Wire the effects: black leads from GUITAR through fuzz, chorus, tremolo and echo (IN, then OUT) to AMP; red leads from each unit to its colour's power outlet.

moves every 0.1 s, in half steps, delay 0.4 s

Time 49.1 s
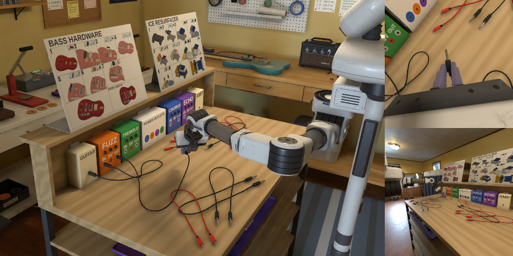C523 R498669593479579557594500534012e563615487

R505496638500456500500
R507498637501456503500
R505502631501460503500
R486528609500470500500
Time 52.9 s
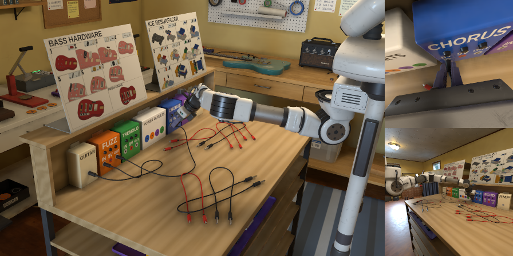C523 R483676669447580529549500587012e530613565

R497500501
R500500500
R501500498
hold
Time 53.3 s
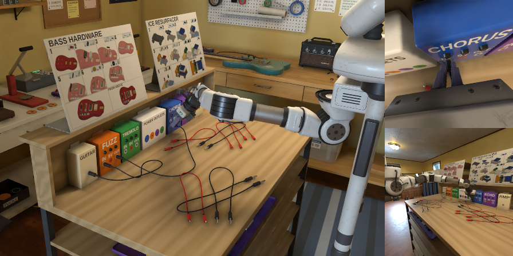C523 R482676670447580529549501587012e530613566

hold
R503500499500500500510
hold
hold
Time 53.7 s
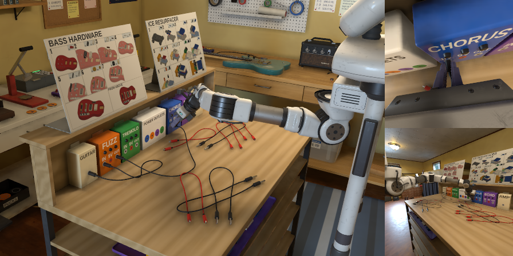C523 R482676670446579530549500587012e530613565

hold
R500498500
hold
R505492498
R514480493
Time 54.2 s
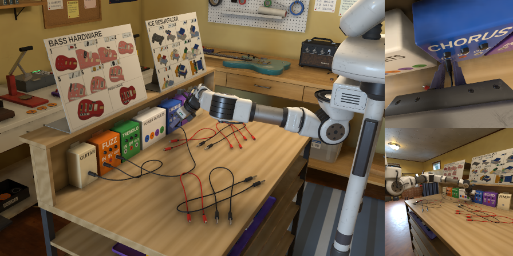C523 R483677669446579530549500587022e530613565

R527460476500496500500
R540440454500490500500
R545442421500478500508
R539468386500460500500
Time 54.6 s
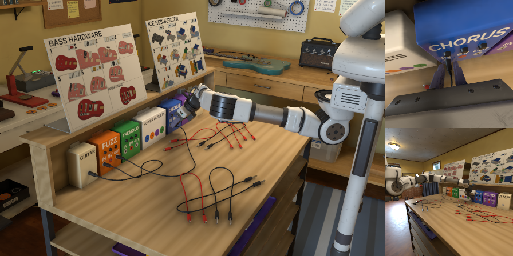C523 R483675669446579530549500587022e530612565

R532492362500448500500e515460431
R529502354498442499500
R528502352499440497500
R529502352501440498500
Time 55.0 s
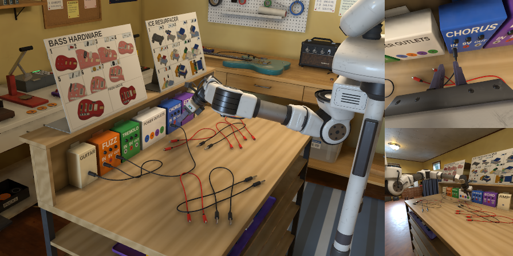C523 R491664656443579524538500592022e531604556

R530502350500442500500
R532502351498442499500
R532502351498440499500
R534504352498440499500
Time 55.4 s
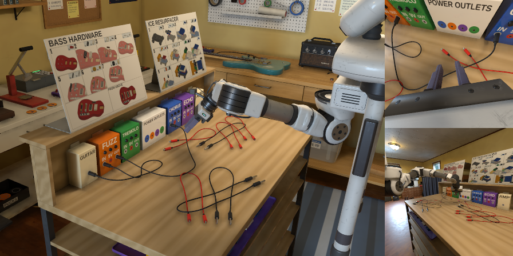C523 R498664626438579499498499600030e534597541

R534502352499440497500
R536502353499440497500
R536502353498440499500
R538502353498440499500
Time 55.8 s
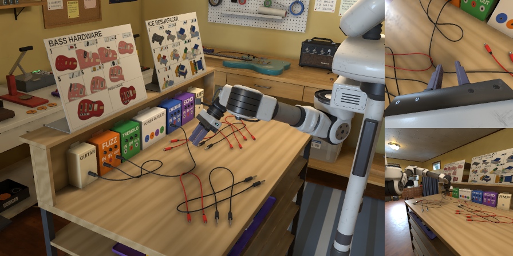C523 R505664595444579474457499590030e540594525

R537502355500440500500
R539502356500440500500
R540502359500442500500
R539504360498442499500
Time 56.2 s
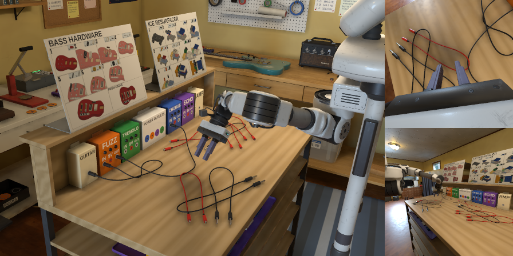C523 R513664564460579453423499564030e550593509

R533522382498450499500
R523550417501464498500
R512560453501480498500
R506548481
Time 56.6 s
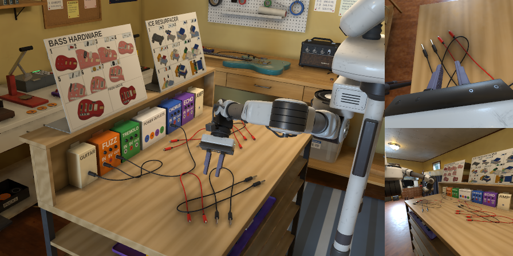C523 R521665534483579441404499526030e565592492

R501530496
R499516502499500502500
R499508502
R500504500500500500500
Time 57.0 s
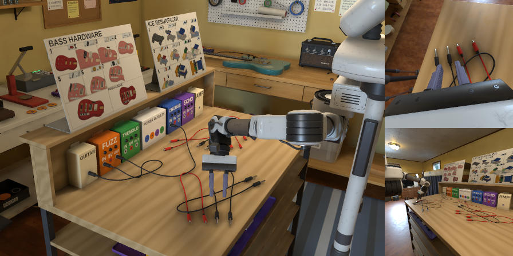C523 R525675518498579439400500503030e574596484

hold
hold
R497506486
R494514472500502500500
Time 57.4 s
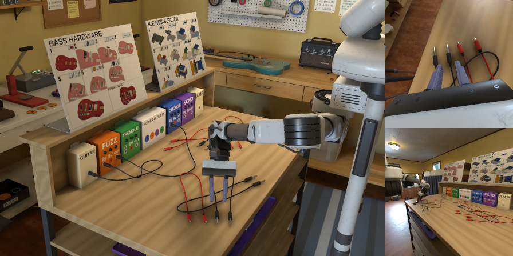C523 R526678518498579439400499503030e573598484

R496522468
R497528471
R497530481500502500500
R499528491
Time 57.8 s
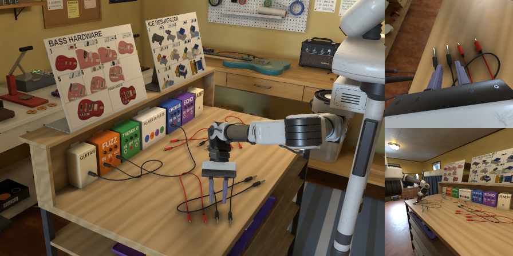C523 R525679516498579439400500503030e573599483

R501516498
R500506500
hold
R500504500500500500470
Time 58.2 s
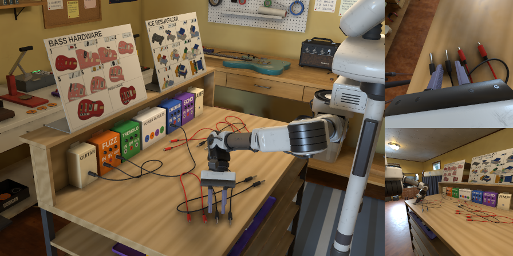C523 R524685511497579439400500505030e576601481

hold
hold
hold
hold
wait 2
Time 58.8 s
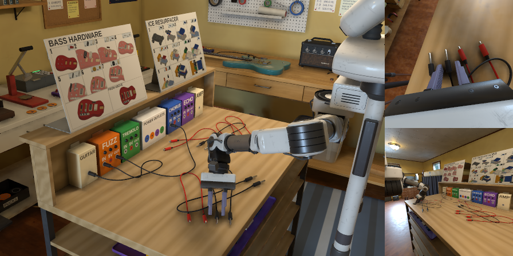C523 R525686511497579438400500505025e575602481

hold
R498486499
R497464503
R497432518500506500500
R496414542500516500500
R490436582500530500500
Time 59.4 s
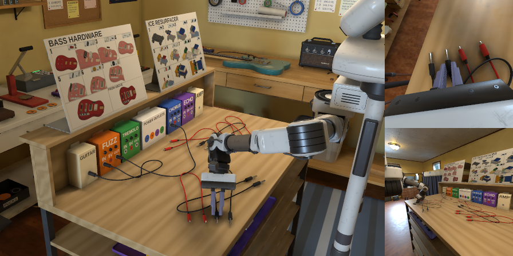C523 R525686511497579438400500505012e575602481

R486470621500544500500
R482490640498550499500
R484496642500552500500
R484498642500552500500
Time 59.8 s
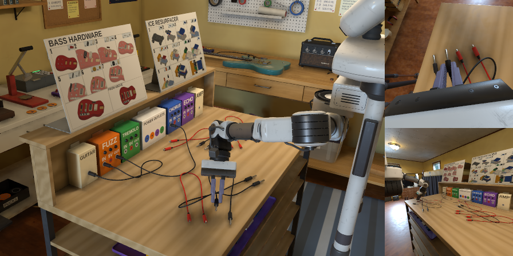C523 R524673515493579439401499510012e577594483

R483500644500552500500
R483500644503552499500
R485498645503552499500
R487496646502552501500
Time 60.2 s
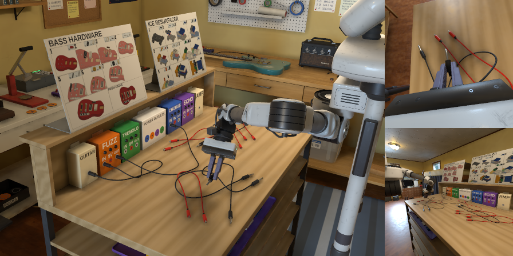C523 R520669543473578444410500544012e562592494

R487498646500552500500
R485498645500552500500
R487498646502552501500
R488498648502552501500
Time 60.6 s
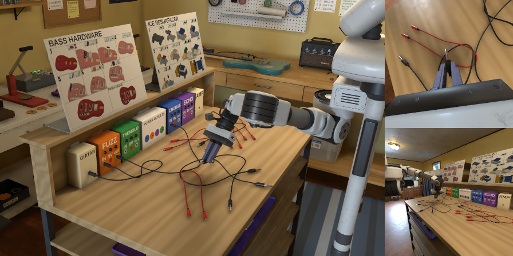C523 R517668573454579459433500574012e547593512

R488498648502552501500
R488498646502552501500
R488496646502552501500
R490496647502552501500
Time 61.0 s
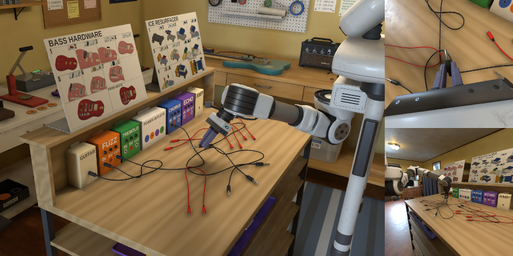C523 R514668605442579478466500594012e537595532

R490498647502552501500
R490498647501554498500
R486502641500550500500
R472526612502536501500
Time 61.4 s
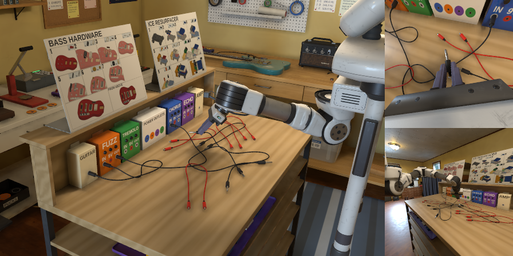C523 R511668636438579502503500600012e533598549

R458550578502522501500e497540544
R456544545
R466522521
R477508508502500501500
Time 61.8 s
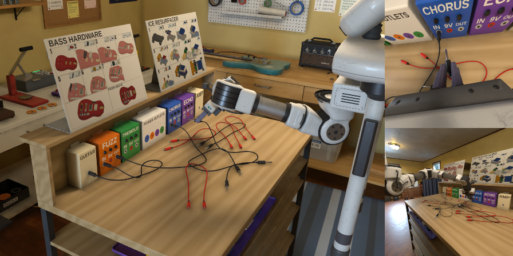C523 R509668667444579524540501592012e532603566

R486504503
R493502501
R495500502
hold
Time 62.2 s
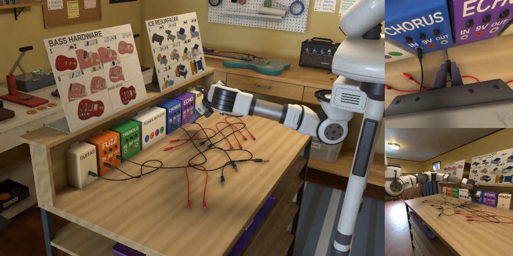C523 R502675679446579530549500587012e532609574

R498500499
hold
hold
R495502502
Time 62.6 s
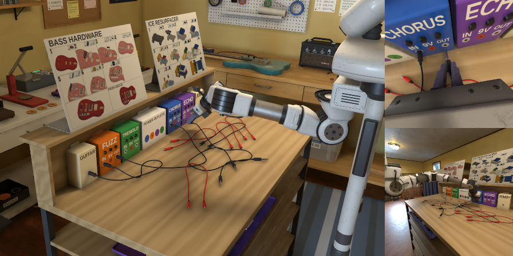C523 R500676680446579530549500587012e531610574

R491502505
R491502507
R491500507
R489500506
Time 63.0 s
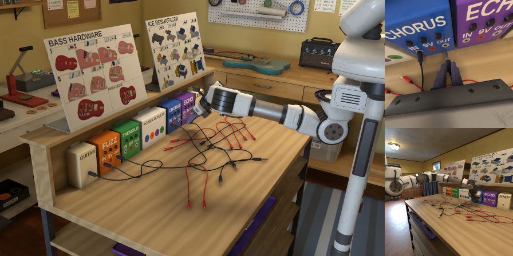C523 R500676680446579530549500587012e531610574

R490500504
R494500504
hold
hold
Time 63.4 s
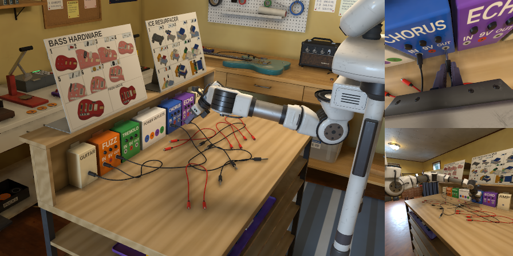C523 R498676681446579530549500587012e532611575

hold
R491500505501498498500
R484500508
R480500511
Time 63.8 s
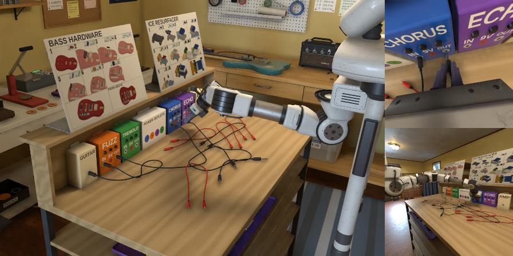C523 R497676682446579530549500587012e532611576

R476500512
R472500515
R473502513
R470502516
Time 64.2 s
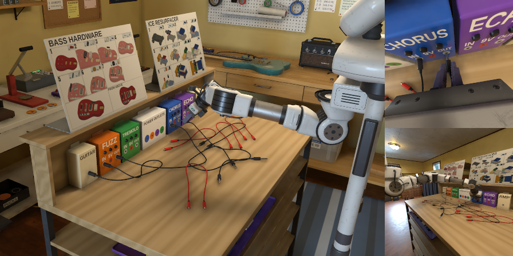C523 R495676683447579530549499587012e532612577

R473500513
R482500508
R484500507
R492500503
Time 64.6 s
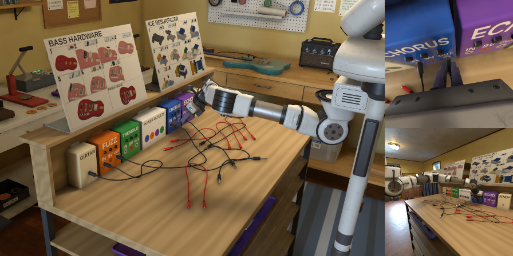C523 R493676684448580529548500588012e532613579

R498500499
R501500496
R503500497
hold
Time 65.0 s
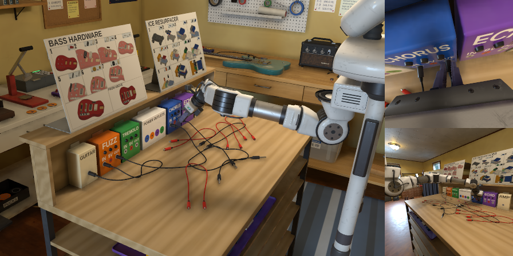C523 R491676685448580529548500588012e532613580

hold
R500500500500500500500
hold
hold
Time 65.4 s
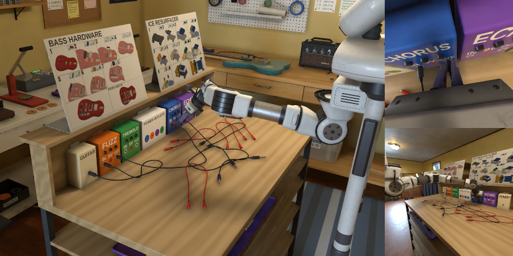C523 R491677685447579530549499587012e532613579

hold
R501500498500500500510
hold
hold
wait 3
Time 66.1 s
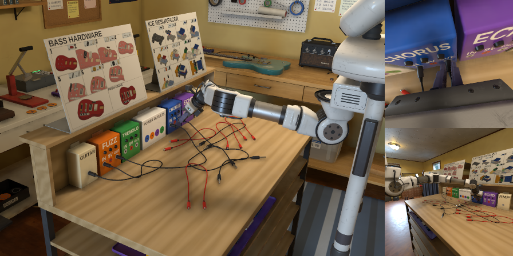C523 R491677685447579531549499587012e532613579

R503494499
R511484494497498501500
R525468486
R541448480
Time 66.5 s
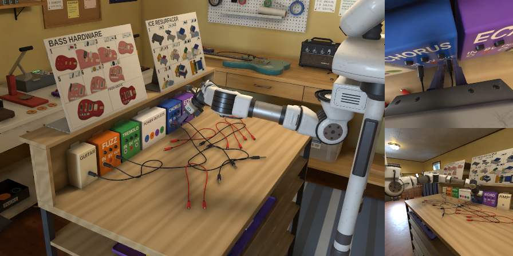C523 R491677685447579531549499587022e532613579

R553436470500500500508
R562436465
R559446466
R545466475498500499500
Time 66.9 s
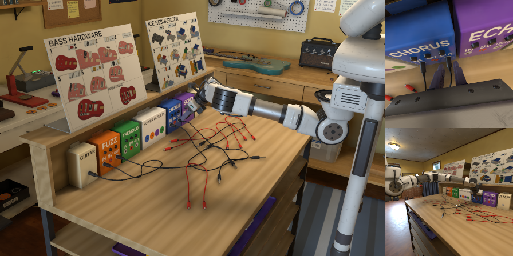C523 R495672683446579529548500588022e532611578

R526482484
R511494494
hold
hold
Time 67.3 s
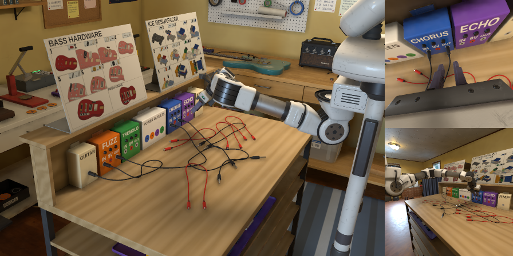C523 R507659676446579530548500588029e533601570

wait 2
B500499500
B500494500
B500486500
B500478500
B500471500
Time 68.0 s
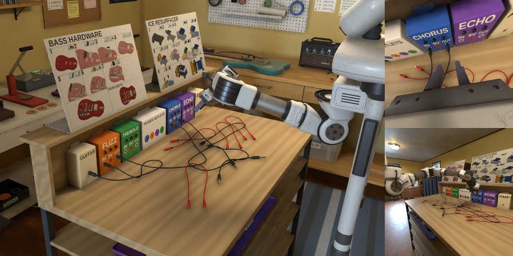C523 R509658675446579529548501588030e533599569

B500466500
B499463500
B499461499
B499461499
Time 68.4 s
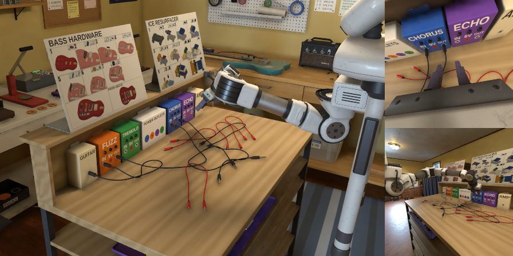C523 R512658679446579529548500588030e536599573

B500464500
B500469500
B500474500
B499481500
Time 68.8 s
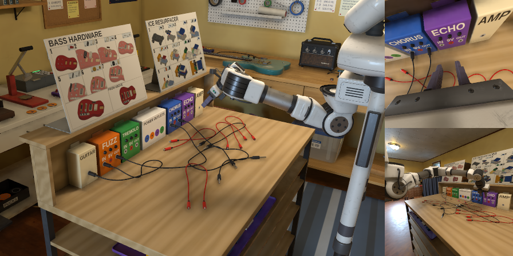C523 R520658693446579529548500588030e543599587

B499489500
hold
hold
hold
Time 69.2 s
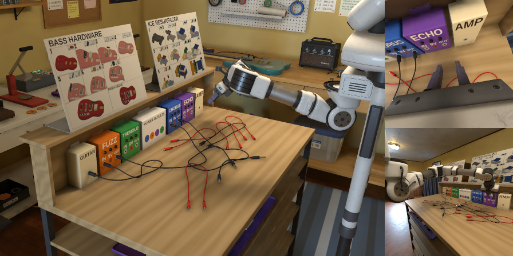C523 R527658705446579529548501588030e550599599

hold
hold
R499500482500492500500
R497502460500482500500
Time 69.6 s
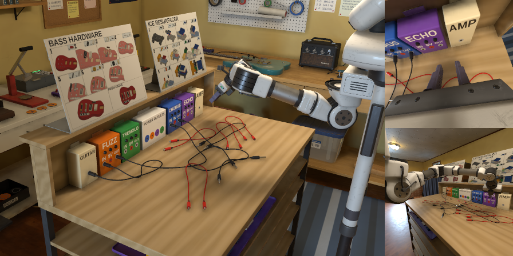C523 R528658707446579529548501588030e552599602

R498504426500468500500
R497506395500454500500
R496506371500442500500
R495508358500436500500
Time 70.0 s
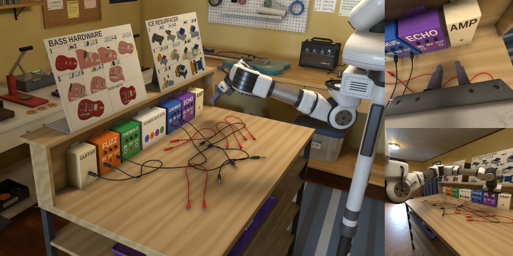C523 R528658706446579528546501589030e552599601

R497508352500434500500
R498508350500434500500
R500508351498434499500
R502508352498434499500
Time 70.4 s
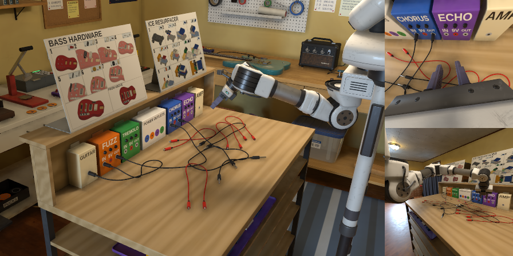C523 R528659686440579510517500599030e552596592

R503508353498434499500
R503508353498434499500
R503508354498434499500
R505508355498434499500
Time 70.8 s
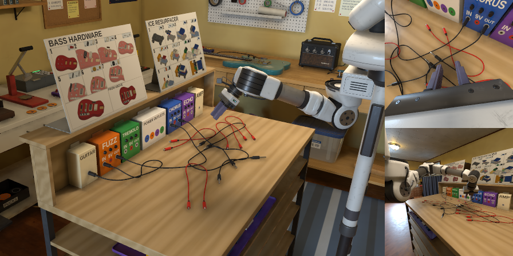C523 R527660654441579482470499595030e553594578

R506508356500432500500
R506508356500434500500
R507510360498436499500
R507518369498438499500
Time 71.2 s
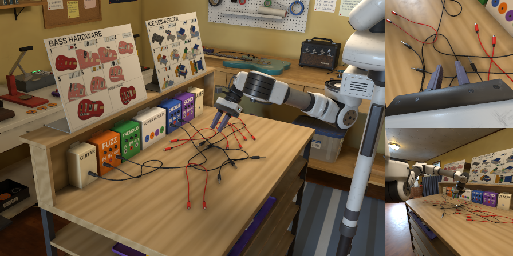C523 R528662623456579457429500571030e557593562

R507540403500454500500
R504560441500472500500
R502558475500486500500
R499540491
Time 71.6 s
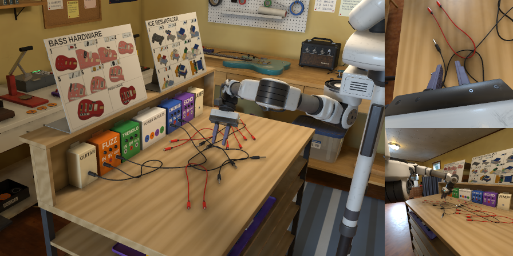C523 R530664593482579441404500530030e566594544

R498520499
R500510500
R499506502
hold
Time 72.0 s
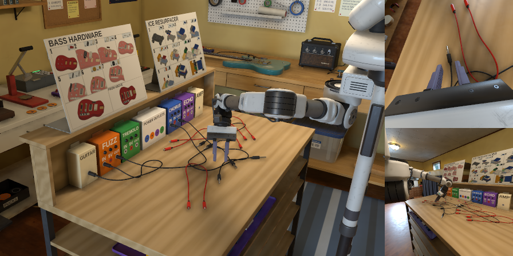C523 R531674578497579439400500505030e569599537

R500500500
hold
hold
hold
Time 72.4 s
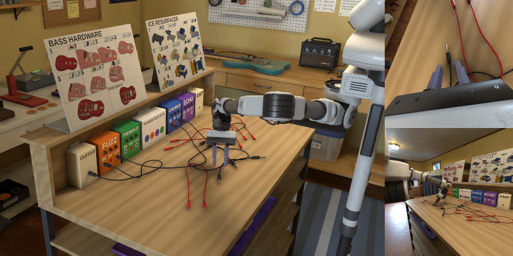C523 R531677578497579439400500505030e568601537

R498506484
R497514469
R497524464498498499500
R497530469
R497532480
R500530489
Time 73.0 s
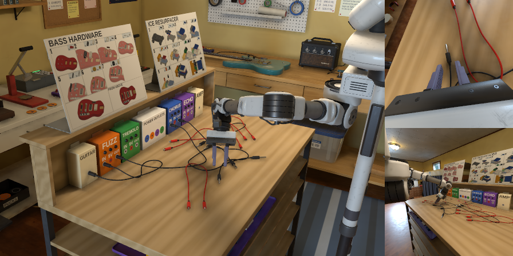C523 R531678577497579439400500505030e569601536

R499518497
R500506500501500498500
hold
R500504500500500500470
